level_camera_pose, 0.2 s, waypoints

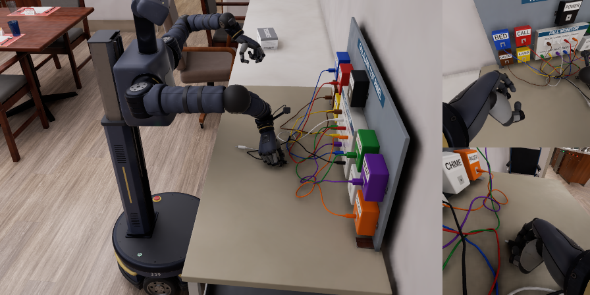R 198 943 1235, 47 86 -17, -34 0 -94, 2, tips 18 33 106, 19 56 108, 6 44 73, -10 40 66, -21 40 59. L 109 717 1671, 0 87 -50, -100 0 0, 13, tips 17 -27 107, 17 -67 107, 6 -43 74, -10 -40 66, -21 -39 59. Base. Camera 941, -2 57 82, 100 4 0
R550736559547586483466500406002t500500500i500500500m500500500r500500500l500500500 L527679668500587450400500500013t500500500i500500500m500500500r500500500l500500500 B500500500

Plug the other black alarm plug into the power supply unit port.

R550736559547586483466500406000t501509496i502491495m500500497r500500497l500500498 Ll500501499
